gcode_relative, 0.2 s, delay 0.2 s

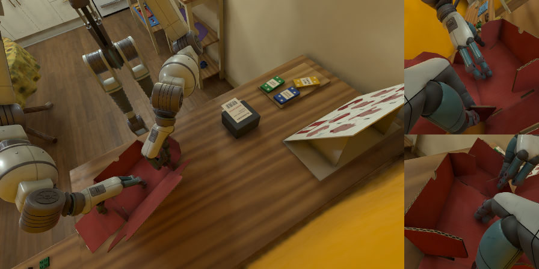R 629 -212 14, 5 1 -100, -12 99 1, 119, tips 21 -22 147, 30 137 148, 7 138 147. L 616 -13 69, 22 2 -97, -40 92 -8, 0, tips 21 -48 153, 25 -65 155, 9 -54 89. Base. Camera 952 35 688, -49 18 -85, 50 86 -11

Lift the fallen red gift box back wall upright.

T1 G91 G1 X0.0 Y0.0 Z0.0 A0.0 B0.0 C0.0 S118.9
T2 G91 G1 X-10.3 Y-4.1 Z-6.7 A2.4 B-2.7 C0.1 S0.0
T2 M100 (middle) 0.0 -0.1 -2.5
